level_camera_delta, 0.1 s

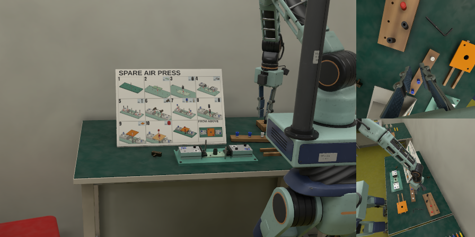R 362 547 1675, -1 100 0, 69 1 -72, 24. Base. Camera 649, 1 33 95, 100 -3 0

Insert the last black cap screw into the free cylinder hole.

R545499540500474499500 B500500500
